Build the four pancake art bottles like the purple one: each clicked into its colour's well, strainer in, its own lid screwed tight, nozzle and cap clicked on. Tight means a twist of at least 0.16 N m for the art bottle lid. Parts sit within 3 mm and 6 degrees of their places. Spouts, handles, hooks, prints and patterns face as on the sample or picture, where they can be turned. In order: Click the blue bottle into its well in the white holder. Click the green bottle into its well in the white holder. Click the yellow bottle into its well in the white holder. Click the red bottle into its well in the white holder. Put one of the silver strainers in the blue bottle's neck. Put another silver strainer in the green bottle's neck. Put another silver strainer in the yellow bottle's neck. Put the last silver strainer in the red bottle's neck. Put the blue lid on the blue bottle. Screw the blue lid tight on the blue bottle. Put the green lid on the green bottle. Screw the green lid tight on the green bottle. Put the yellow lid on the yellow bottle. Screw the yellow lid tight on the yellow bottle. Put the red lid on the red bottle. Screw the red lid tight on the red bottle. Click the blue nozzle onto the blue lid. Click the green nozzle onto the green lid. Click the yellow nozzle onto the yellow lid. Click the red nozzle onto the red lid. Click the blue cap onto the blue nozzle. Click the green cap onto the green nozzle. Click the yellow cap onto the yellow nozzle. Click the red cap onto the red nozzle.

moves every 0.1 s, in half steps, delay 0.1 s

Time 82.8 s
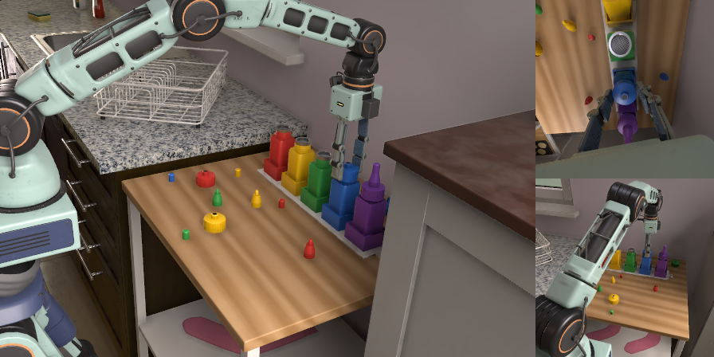C528 R547640539500600500576500565051e468552503

hold
hold
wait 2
R500502500500546500500
R500502500500592500500
R500502500500606500500
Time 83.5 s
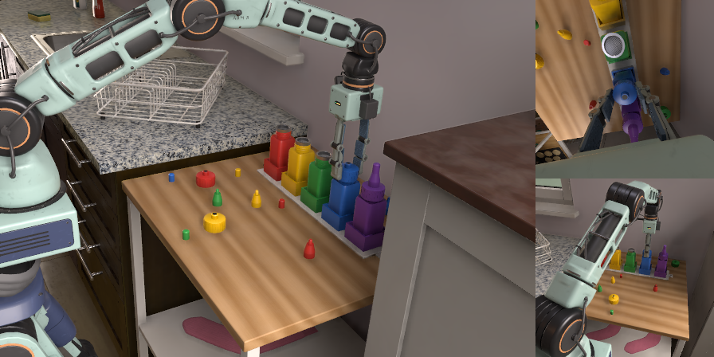C528 R547640539500600500593500537047e468552505

R500502500500608500500
R500502500500610500500
R500502500500610500500
R500502500500610500500
R500502500500612500500
